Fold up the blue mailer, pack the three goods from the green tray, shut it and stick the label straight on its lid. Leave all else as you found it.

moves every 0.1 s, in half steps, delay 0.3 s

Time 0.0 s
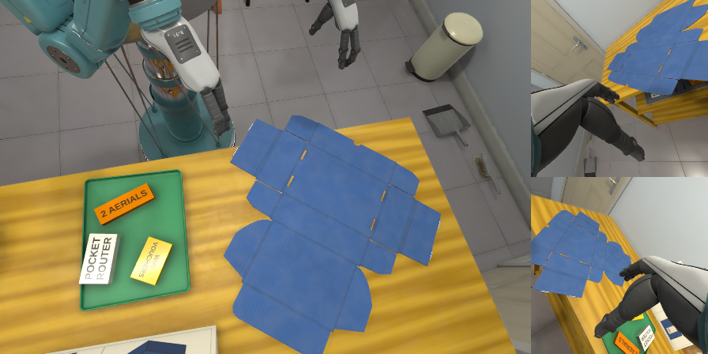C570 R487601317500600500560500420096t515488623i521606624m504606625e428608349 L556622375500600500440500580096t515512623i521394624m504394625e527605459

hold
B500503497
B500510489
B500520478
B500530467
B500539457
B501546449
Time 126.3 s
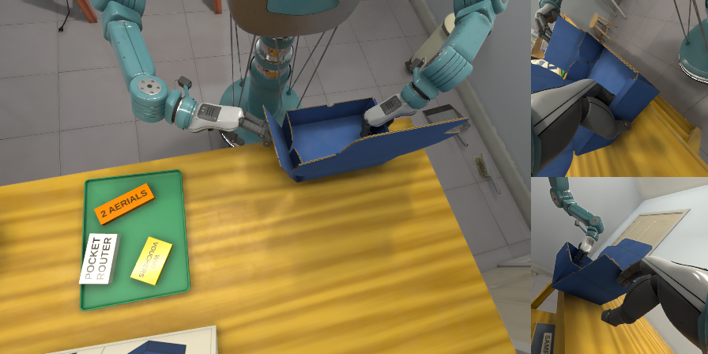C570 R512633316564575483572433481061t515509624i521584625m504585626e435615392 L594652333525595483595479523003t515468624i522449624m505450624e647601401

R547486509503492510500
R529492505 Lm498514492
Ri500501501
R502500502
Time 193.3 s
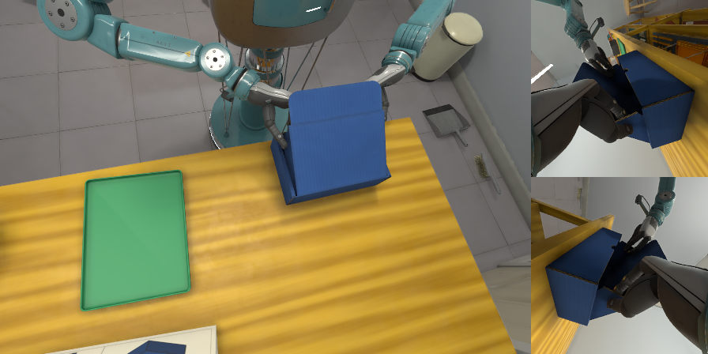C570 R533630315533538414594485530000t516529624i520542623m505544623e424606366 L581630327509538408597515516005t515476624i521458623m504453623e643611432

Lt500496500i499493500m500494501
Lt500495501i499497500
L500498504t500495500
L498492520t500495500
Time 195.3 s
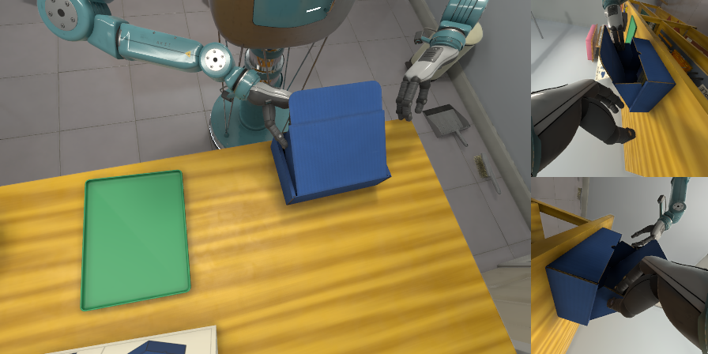C570 R533630315534538414594485530000t516530623i520543623m505544623e424606366 L605623333517577439582524552051t515486625i521420626m504420625e656593437

L505486435542462532500m500496500
Rt502517495i499489494m500497498 L488494439542462532500
L476500442542462534500
L469506449540460532500
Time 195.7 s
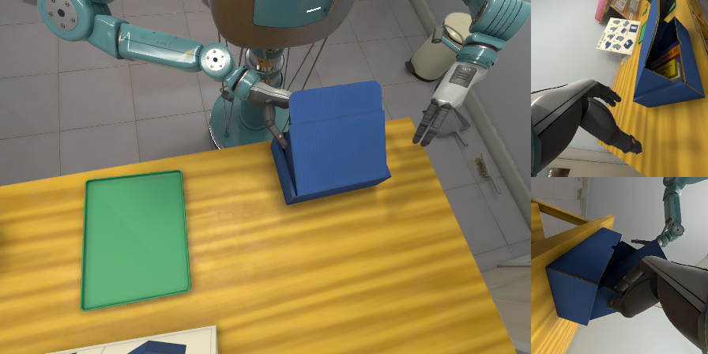C570 R533630315533538414594485530000t516530623i520543623m505544623e424606365 L608620321508595469558521579087t515504625i522402626m504402625e651600418

L463508454540460532500
L459510456540462532500
L459512458540462532500
L460514462540462532500
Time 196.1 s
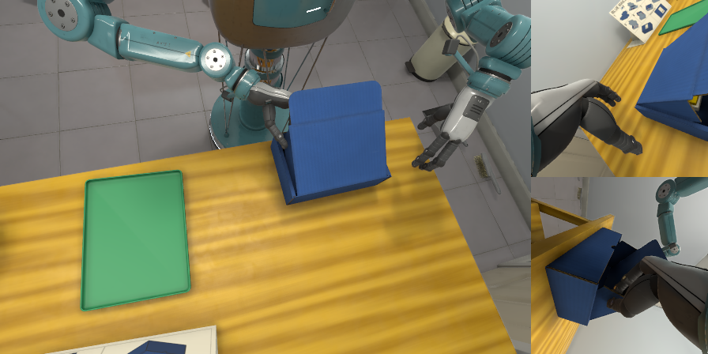C570 R533630315533538414594485530000t516530624i521542622m505544623e424606365 L602621310489599499529505596088t515505625i522402626m504402625e642603397

L458514464540462534500
L454514469540462534500
L453514473542462532500
L452514479542462532500
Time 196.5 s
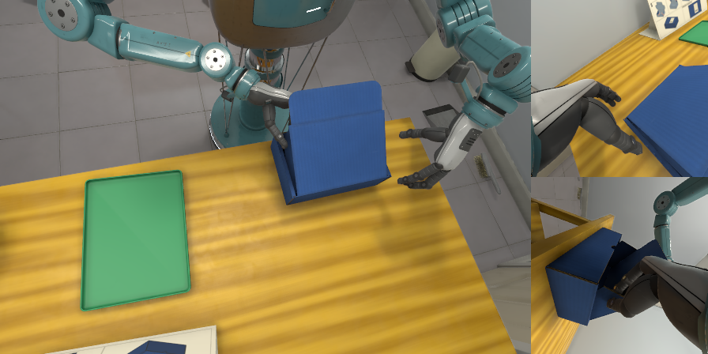C570 R533630315533538414594485530000t516530624i521542622m505544623e424606365 L592623303463590521504479598088t515505625i522402626m504402625e631602383

L450514485539462530500
L448512487531470525500
L449512489520478518500e481496488
L461516496509488509500e494500499
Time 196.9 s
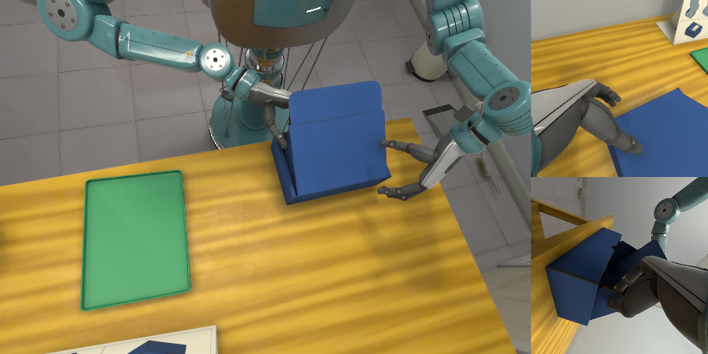C570 R533630315533538414594485530000t516530624i521542622m505544623e424606365 L581625298435569532487449585088t515505625i522402626m504402625e620600373

L478522504e499510506
L487526507500500500500
L489526507
L492516505
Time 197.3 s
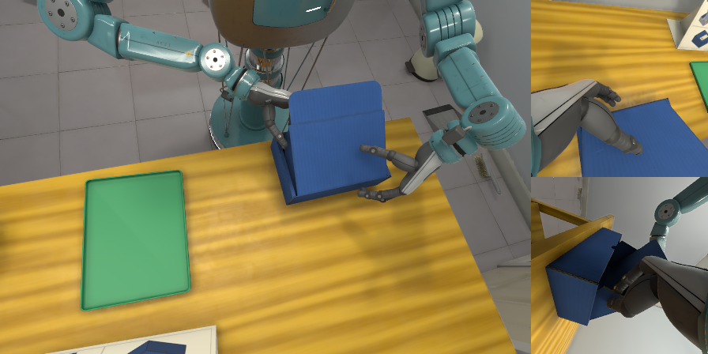C570 R533630315533538414594485530000t516530624i521542622m505544623e424606366 L571627297424557531482436575088t515505625i522402626m504402625e615600371

hold
hold
hold
hold
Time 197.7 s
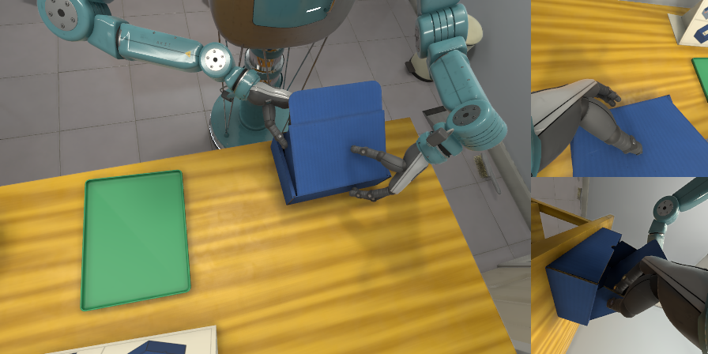C570 R533630315534538414594485530000t516530624i521542622m505544623e424606366 L569632298424558531482436575088t515505625i522402626m504402625e614603373

L502500500
L504500500
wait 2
L500500500
hold
R498500498t501509498i499495498m500499500
R494500497t500501500i500499500m500499500 L500500500
R489496507t500499500i500501500m500501500
R484488524t500499500i501504501m500501500
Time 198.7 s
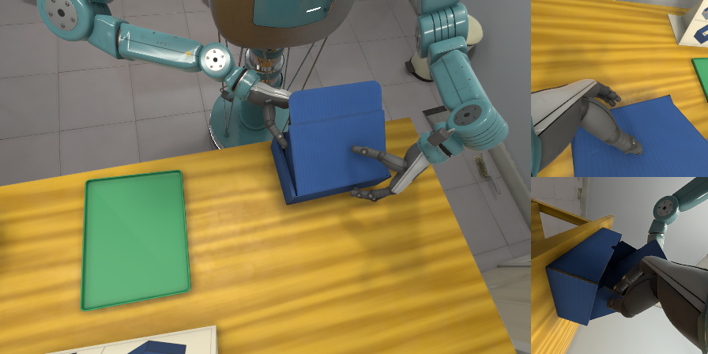C570 R533630315534538414594485530000t516530624i521542622m505544623e424606366 L569631298424558531482436575088t515505625i522402626m504402625e615603373

R482482540t500498499i500503500m500502499
R481480546i501507502m500503500
R471484533504500500500t500493500i501518501m500513501
R455492509512504501500i501525501m500514501
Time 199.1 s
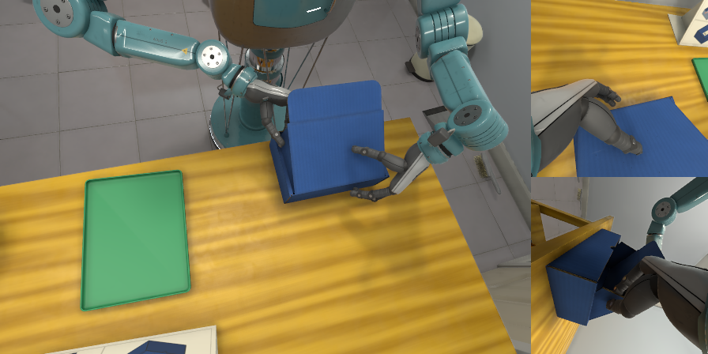C570 R531629317534538414594484530002t516527624i521543623m505545624e422605367 L570632298424557531482436575088t515505625i522402626m504402625e615603373

R443498492517508504500t500498501i500525499m499512501 L500500500
R438500486519508504500t500502500m499511500
R436500483521508504500t500505501i500502501m499507500
R436502483521508504500t500505500i500495501
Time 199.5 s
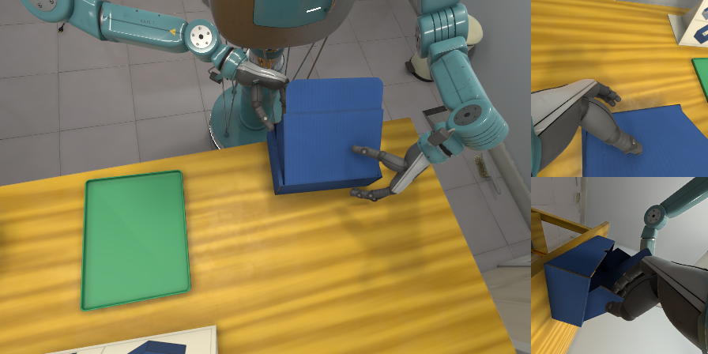C570 R524626323533542415594483528021t516522624i522557625m505558625e416600371 L569631298424557531482436575088t515505625i522402626m504402625e615603373

R454488485521502504500t500495500i500503501m500510498
R485466490523494504500t500488500i500511501m500515498
R507448491521488504500i500512500m500514498
R515442494521484506500i500506500m500506500
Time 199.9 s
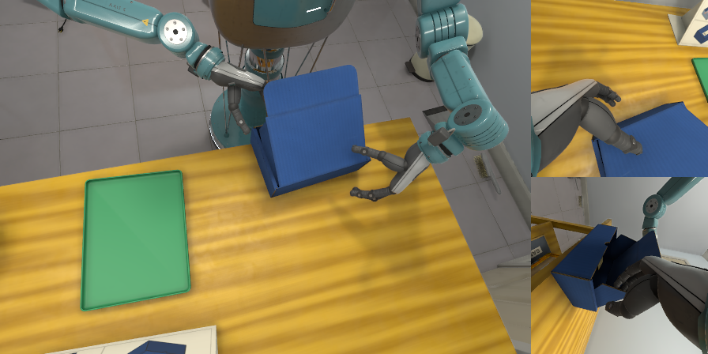C570 R511626321527554420596483521031t516525625i522569625m504572626e407587372 L570631298424557531482436575088t515505625i522402626m504402625e615603373

R515440494523484506500m500500501
R515440492523484504500m500496501
R517440494522484502500m500495501
R526436495526482503500
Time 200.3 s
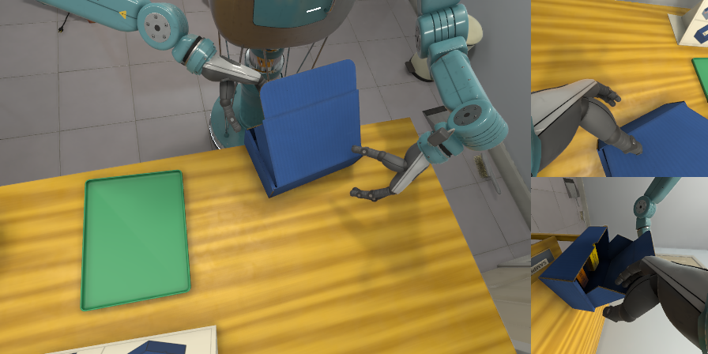C570 R510618319530566431595483525054t515514625i522580626m504586624e406574366 L569631298424558531482436575088t515505625i522402626m504402625e615603373

R540426496533476505500
R558426500537472506500
R580446512539470506500
R597470520541470506500
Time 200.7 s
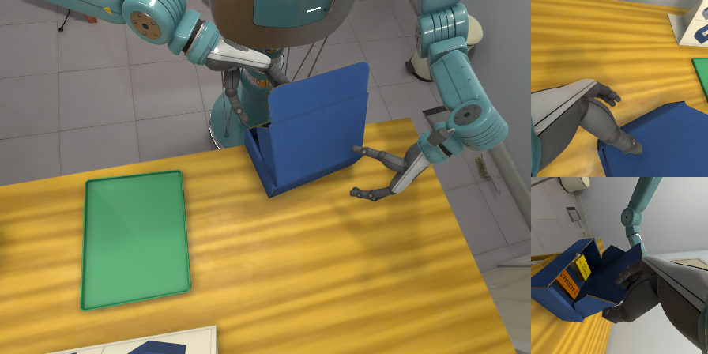C570 R514605318535578447593481533053t516513625i522580626m504581625e409568359 L569631298424558531482436575088t515505625i522402626m504402625e615603373

R603482521541470508500
R603490521537472506500
R601500522531478505500
R601510526521486504500
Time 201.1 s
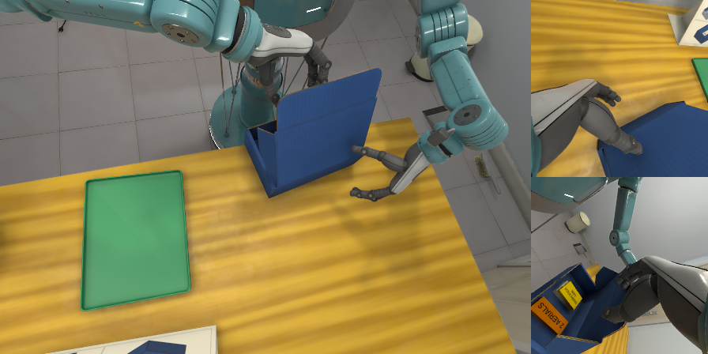C570 R530594321539590479585474546052t516513625i522580626m504580625e426568341 L569631298424558531482436575088t515505625i522402626m504402625e615603373

R601516528510492503500e594506474
R585516525e573500484
R546508515
Rt499501500
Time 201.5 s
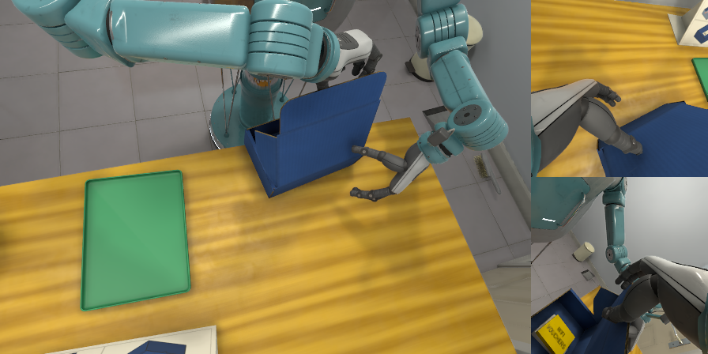C570 R551594327536593506578467553052t516513625i522580626m504580625e451572329 L569631298424558531482436575088t515505625i522402626m504402625e615603373

hold
hold
R482492516t500503500i500497500m500497500 L521490504t500497500i500503500m500505500
R459484528t500505500i499496500m500498500 L541478510498502500500t500491500i500509500m500510500
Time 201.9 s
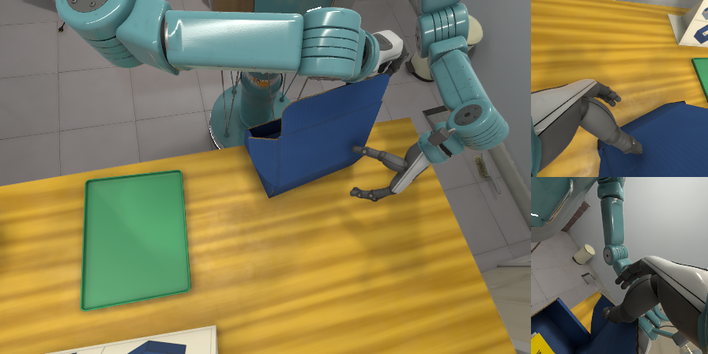C570 R563596331535593508577466554052t516513625i522580626m504580625e461572326 L570631298424558531482436575088t515505625i522402626m504402625e615603373

R442486522498502498500t501512498i499492499m500496499 L549470511489514493500t500490500i500511500m500512500
R434496505496500498500t501518497i499488498m500493499 L549470511478526486500t500490499i500510499m500512500
R433502491488500499500t500497500i500502500m500499500 L545470511470536481500t500491500i500510500m500512500
R434504487482502500500e434490523 L544470516466542479500t500490500i500505500m500505500
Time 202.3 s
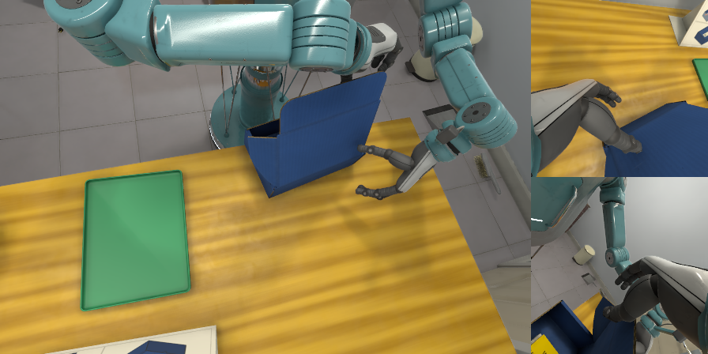C570 R559594333535593508577466554047t515516625i521578626m504578625e456571327 L574629299424558531482437575080t515501625i521406626m504407625e617602374

R436506487478502500500m500503501e434486525 L540468522463546478500t500496500i500505500m500505500
R434506485478502500500 L537468528463546478500t500497500i500504500
R434506483478502500500t500499500m500501500 L532468535463546478500t500497500
R434506483478502498500 L526468541462546478500t500498500
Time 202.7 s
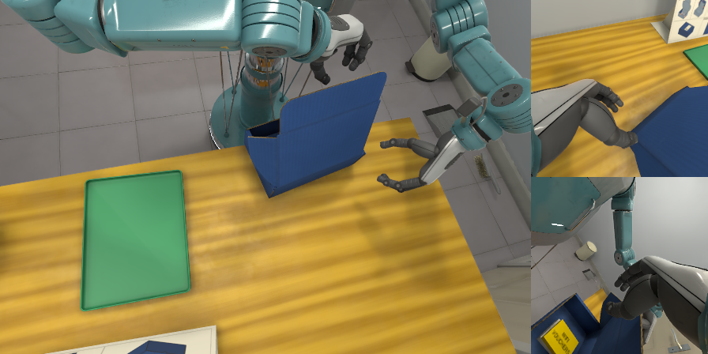C570 R545594333537593499578470555040t515521624i521575625m504576625e442570332 L584624302440573534495455589054t515489625i521418626m504420625e624600376

R436508485478502498500 L523470546461546476500t500491499i500505499m500503499
R438508482478502500500 L521470548463546478500t500499500i500502500m500501500
R441512474478502500500 L519470550463546478500i500499500m500499500
R448516465478504500500 L516472553463546478500
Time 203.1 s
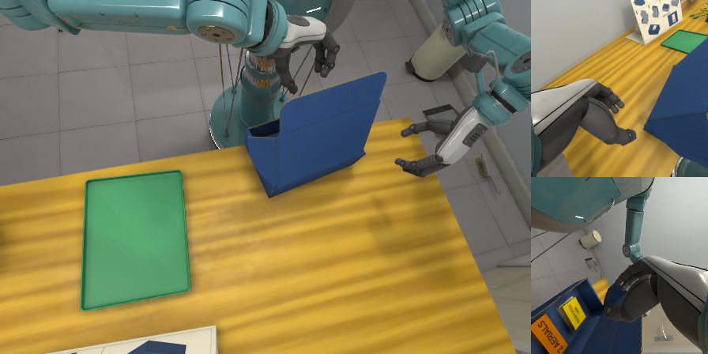C570 R531595329537591483578479558046t515517624i521577625m504577625e429569339 L592617308465590527522480596047t515485625i521422626m504423625e633599382

R465522455478504498500 L506472554463546478500t500501500i500499500
R482526448478502498500e489500511 L498472555463546478500
R494530442482502500500 L485476554465544477500
R500528444486502501500 L475478553465544477500
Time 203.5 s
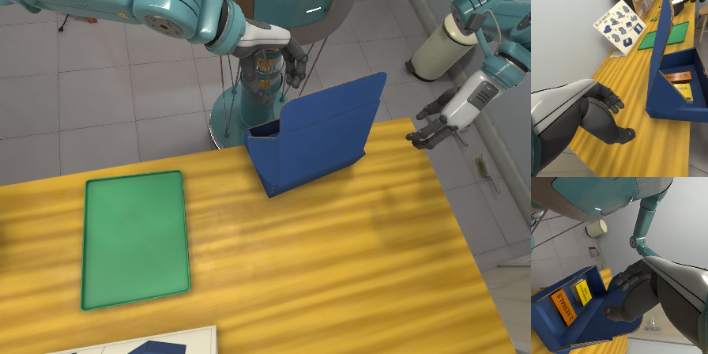C570 R518598323537587468580488559046t515517624i521577625m504577625e418568348 L597611318487599508551500586045t515483625i521423625m504423625e642599392

R502518466 L465480550463546478500
R501506488 L460482544463546478500
L453488535463546478500
R500500500 L448492523463544478500
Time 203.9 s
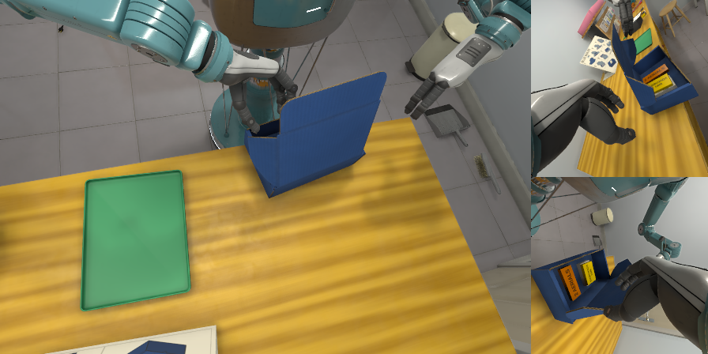C570 R516603311537582456580496559046t515517624i521577625m504577625e418570348 L595606329503598482577509563045t515483624i521423625m504423625e647598401

L445500508468540481500
L443504496474534485500
L444506486485520492500
L450506483
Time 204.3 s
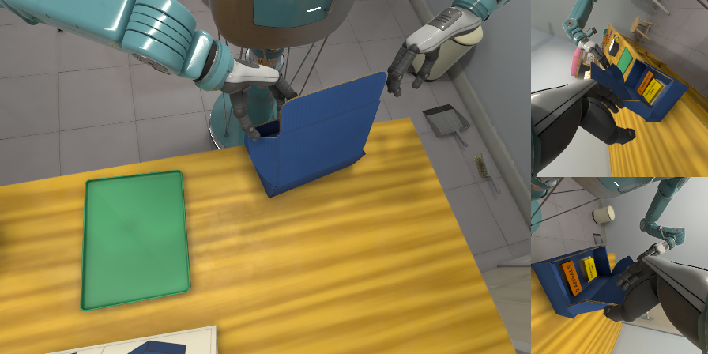C570 R516604309537581455581496559046t515517624i521577625m504577625e418570348 L586603335508588454595508532045t515483624i521423625m504423625e649598405

L469504487
hold
L500500500500500500500
hold
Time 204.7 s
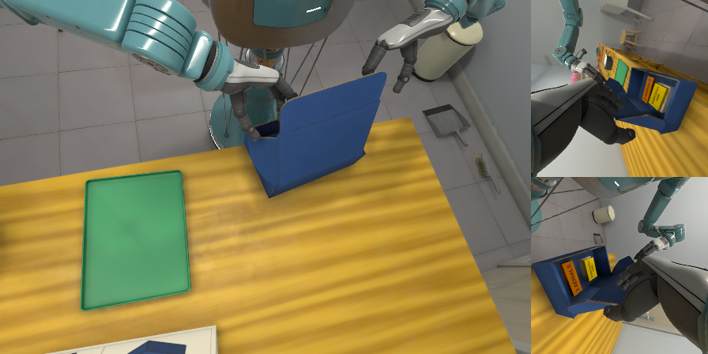C570 R516604309537581455581496559046t515517624i521577625m504577625e419570348 L574603333506581442599503515045t515483624i521423625m504423625e643601398

R500502498 L500502498
R501516486 L501516486502500500500
R501532474504500500500t500503500i500497500m500497500 L501532474504498502500t500497500i500503500m500503500
R503540472t500505500i500495500m500495500 L503540472t500495500i500505500m500505500
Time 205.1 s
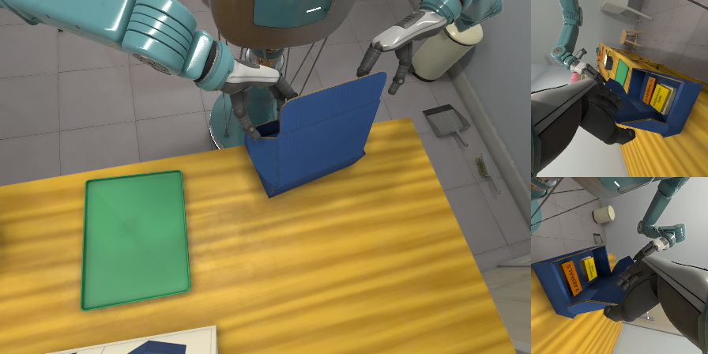C570 R516604309537581455581496559046t515517624i521577625m504577625e419570348 L572604332506581442599503516045t515483624i521423625m504423625e642602396

R506538479504504500500t500505500i500495500m500495500 L504540479502496504500t500495500i500505500
R507524491506512497500t500504500i500495500m500495500 L501524490503488508500t500495500i500505500m500505500
R506508497510518497500t500504500i500495500m500495500 L497506494503482510500t500496500i500505500m500505500
R504500500512522495500i500495500m500495500 L496498496503478512500t500496500i500505500m500505500
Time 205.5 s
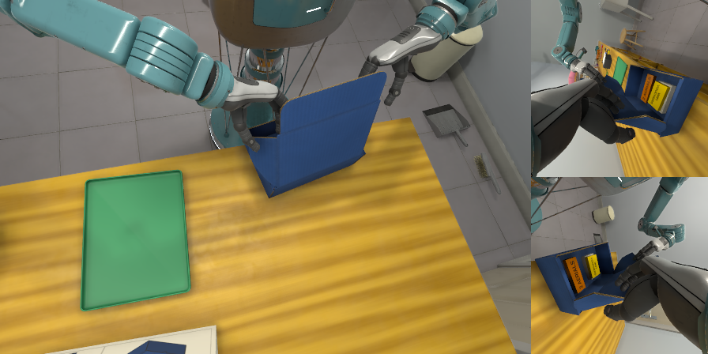C570 R516609305537582457581495559041t515519624i521575625m504575625e421573346 L573609328506582444599504516041t515481625i521426625m504425625e641604397

R506498501512522495500t500504500i500495500m500495500 L496498496503478514500t500495500i500505500m500505500
R506498501512522495500t500504500i500495500m500495500 L498498496505478514500t500495500i500505500m500505500
R506496499512522495500t500504500i500495500m500495500 L498496496505478512500t500498500i500505500m500505500
R506498499512516497500t500499500i500495500m500495500 L497496494505482510500t500501500i500505500m500506500
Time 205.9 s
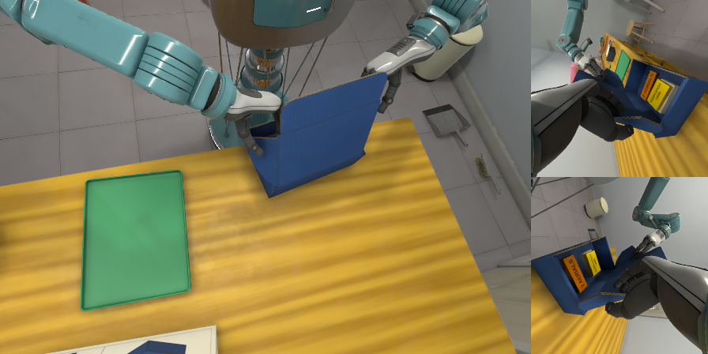C570 R518612304534584458587490549030t515524624i521568625m504568625e421574346 L572612326507584447596510528029t515476625i521432625m504431625e639607398

R506498499510510499500i500495500m500495500 L497498494505488506500i500505500m500506500
R506496497506506499500i500495500m500495500 L497498494504494504500i500505500m500506499
R506496497504502502500i500494500m500495500 L497498494504498504500i500505500m500507499
R506498499504500502500i500494500m500494500 L497498494i500505500m500506499
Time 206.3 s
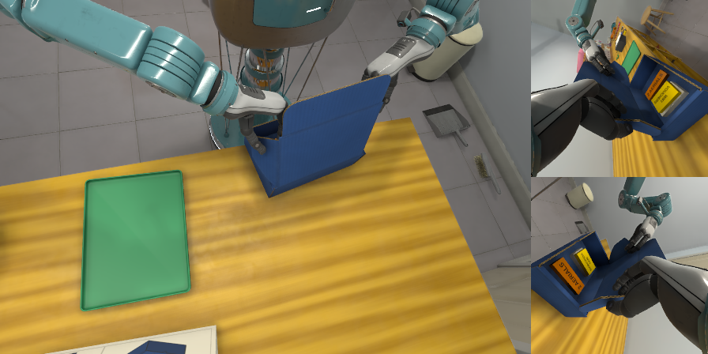C570 R519612304531587460592483535021t515526624i521562626m504562625e421574347 L572612326507587451589516542022t515474625i521438625m504435626e636609398

R506500501i500494500m500494500 L496498496502500502500i500506500m500505500
R506500501i500495500m500494500 L496500498i500506500m500505500
R506500503500498500500t501508499i500497498m500499499 L496500498502502500500m500505500
R506500503502498502500t501512498i500495497m500500498 L494500499t501494499m500501499
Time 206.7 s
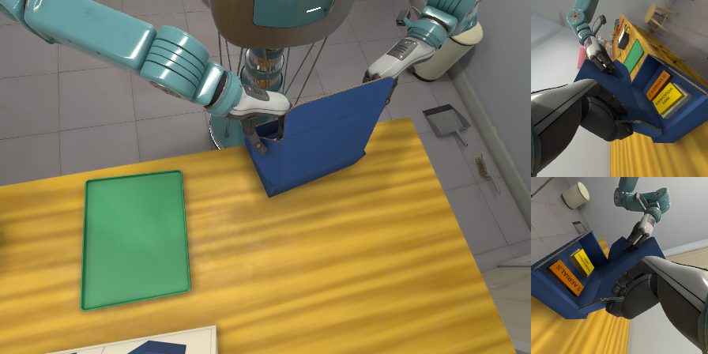C570 R520611304529588463593482532018t515523624i521556626m504556626e422574345 L571611325506588453588517545018t514476625i521444626m505442625e635609397

R504500504502498502500t501513497m500500498 L494500499502502500500t501486497i499505497m500501498
R504500502t501512497i500497498m500499499 L494500499t502480495i499509496m500502498
R504500504500498500500t501511497i500497498 L494500499t502477494i499510495m500505498
Rt501511497i500497498m500498499
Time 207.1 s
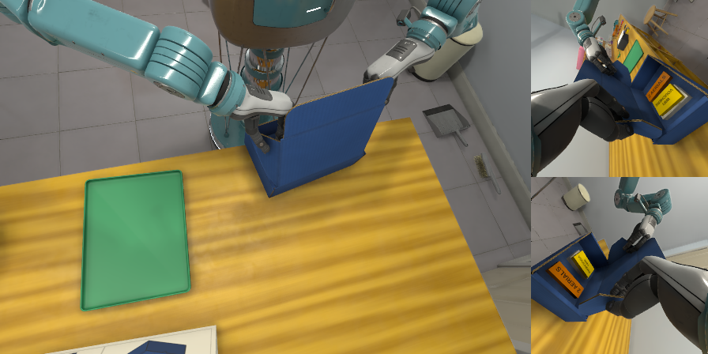C570 R521612304529589464593483532010t515526624i521549624m504552625e423574345 L570611325506589455588516544013t515477625i521449626m505447625e634609395

Rt501512497i499496499 Li499508496m500504499
Rt501513496i499495498m500498499 Lt502483494i498510496m500503499
Ri499494498 Lt502482494m500503499
Rt501515495i500491497m500496499
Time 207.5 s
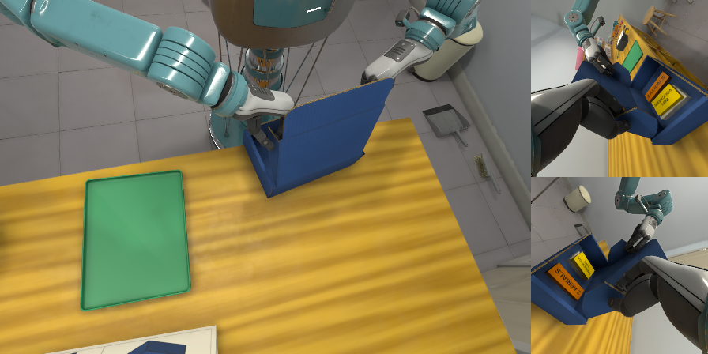C570 R522612304529589465593483533002t516533623i521547622m504551623e423574344 L570611324506589455588516544000t515467624i521455623m505450623e634609395

hold
Rt501516495i499490496m500496500
Rt501517495
hold
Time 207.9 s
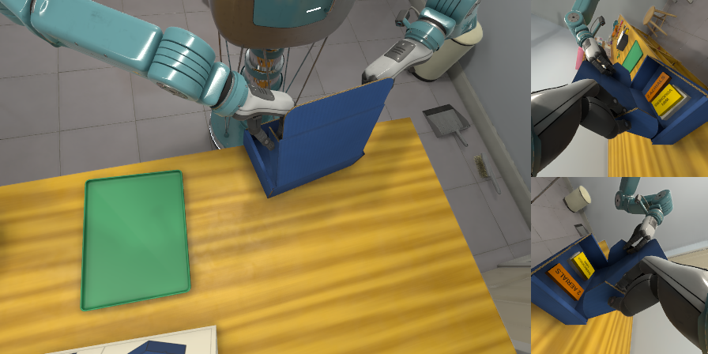C570 R522612304529589465593483533000t516534623i521547623m504549622e423574344 L570611324506589455588516544000t515468624i524456623m504451623e634609395

R497506510492500497500e485496512 L493506509492502497500
R490518523477500490500i500490496e469498529 L486518524477502490500
R486526536466502485500 L485526534467504487500
R486532540462506486500 L487530531462506486500
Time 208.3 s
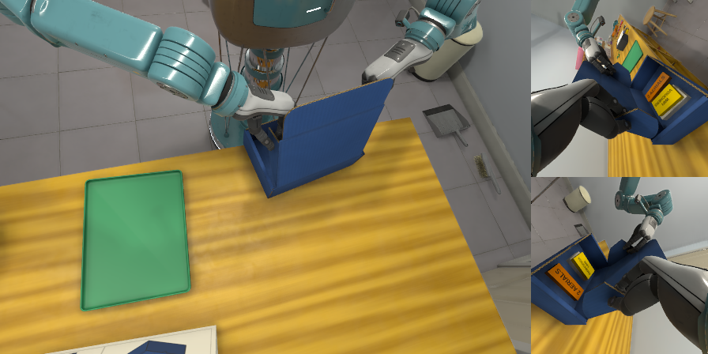C570 R522612305529589465593483533000t516533624i520546624m504547623e423574344 L570611324506589455588516544000t515468624i524456623m504451623e634609395

R496534535464508486500 L496532521464508486500t503481493i495509495
R505534530467506487500 L507532511467508487500
R512530523473506489500 L515530505471510489500
R516526516477508492500 L520526500475510491500i495511495
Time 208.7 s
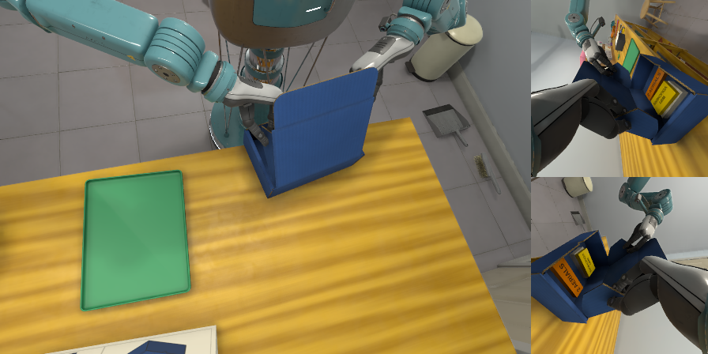C570 R519616310534577446592483534000t516532624i524544623m504547623e415575352 L568616329512578438591517539000t515468624i524456623m504451623e635614405

R519522512481508494500 L522522496479510492500
R519522508481508494500 L523522492481510494500
R521522506481508494500 L523522492483508496500
R521524508481508494500 L523522492483508496500
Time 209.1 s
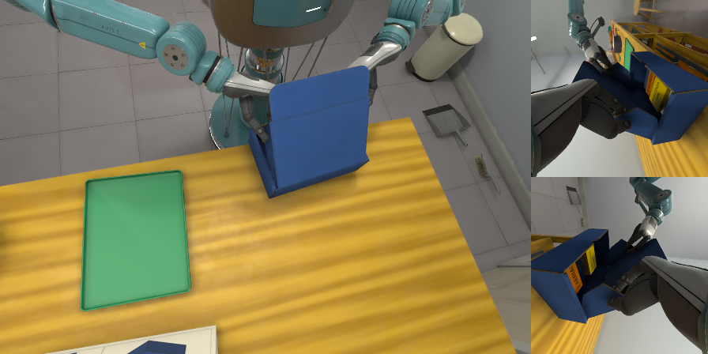C570 R521621314536562430593483533000t516532624i524544623m504546623e413584359 L570621330513562422594517529000t516467624i523455624m504451623e639614418

R521524506481508494500 L523522492481508494500
R520524502481506496500 L521524492481506494500
R520520498486504497500t502519493i495491495 L521518492485502495500
R521514492490500499500 L521512490492500499500
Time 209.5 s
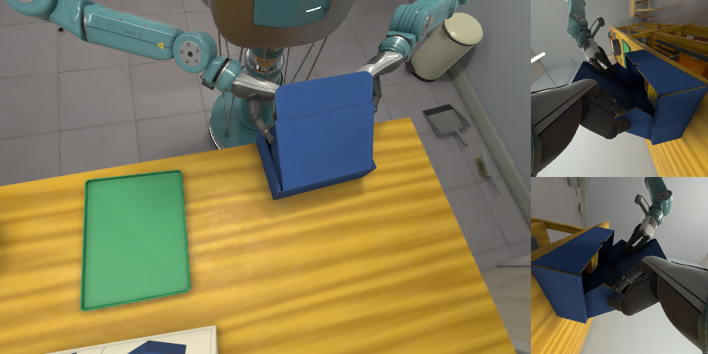C570 R524625315534550420594483530000t516532624i524544623m504547623e417597366 L575625328510550414596517521000t515467624i521455624m504451623e643611425

R519508490496500498500 L519506490496500500500
R515504490 L513504491
R510502495500500500500 L508502495
hold
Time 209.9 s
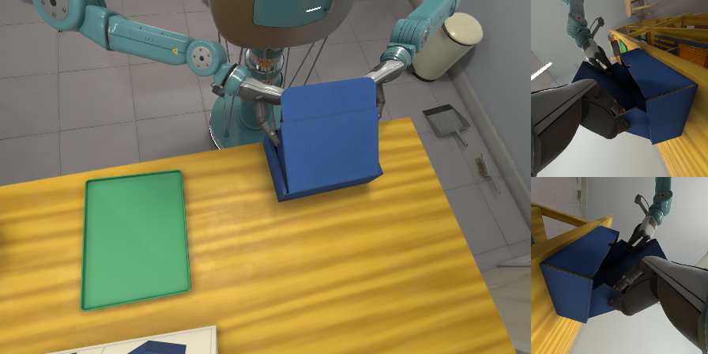C570 R528628315533541415594484529000t516532624i522545624m504547623e421607371 L579628327509541409597516516000t515467623i521455624m504451623e644610429

hold
Lt503483495m500503499
Rm501497498 Lt501492498i499505498m500501500
Lt500501500i500499500m500500499
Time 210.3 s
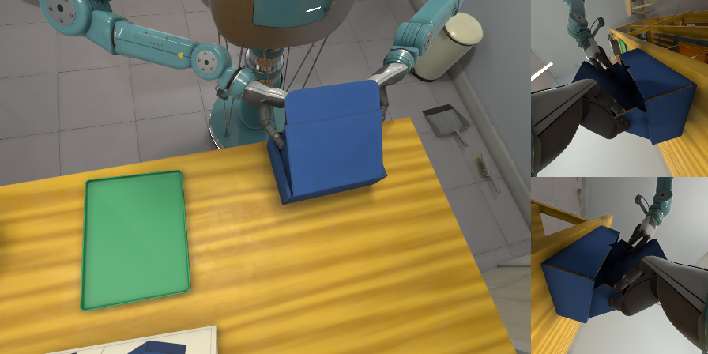C570 R530628314533540415594484529000t516533624i521545624m504547624e423608370 L581628326509540409597516516000t515467624i521455624m504451624e645609429

Lm500499500
Lt500501500i500498501m500498500
Lt501501499i500497501m500497500
Lt501502499i500495501m500496500
Lt501509500i501484501m500488501
Lt500509501i501476501m500486502
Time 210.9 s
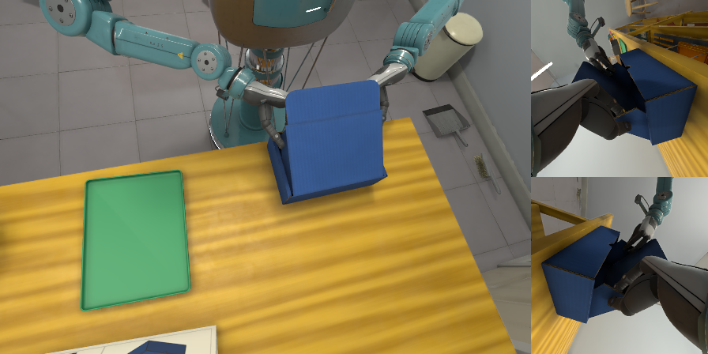C570 R530628314533540415594484529000t516533624i521545624m505547623e423608370 L581628326509540409597516516002t514469624i521454624m504450624e645609428

Lt500505501i500480500
Lt500500501i500491500
Lt500497500m500498500
Lt500496500
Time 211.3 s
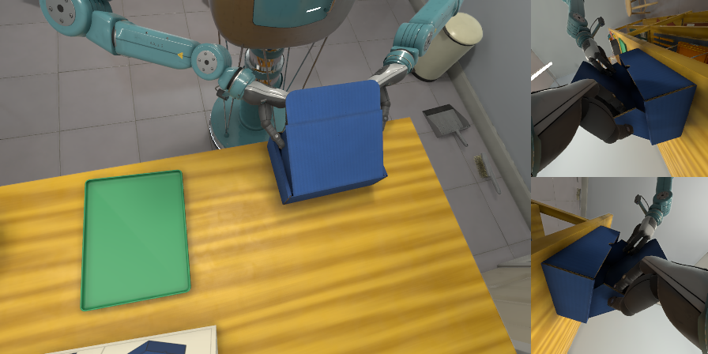C570 R530628314533540415594484529000t516533624i521545624m505547623e423608370 L581628326509540409597516516025t515477624i522437625m504437625e645609428

Li500501500
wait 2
L498492520
Rt504518494 L496482541
L495478551
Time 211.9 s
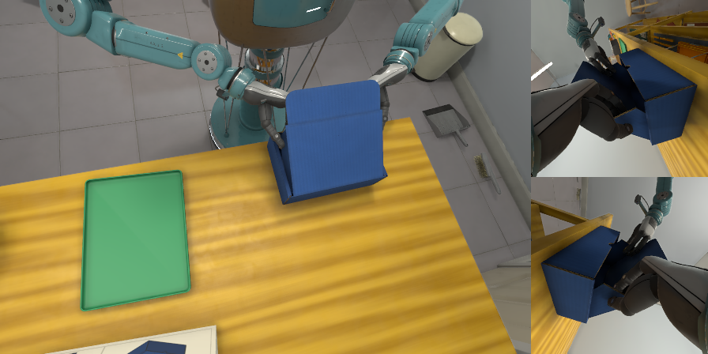C570 R530628314533540415594484529000t516533624i521545624m505547623e423608370 L581628326509540409597516516025t515474624i521433625m504434625e645609428

L501480548
L524488536508496501500
L549496523517494504500
L562500516519492506500
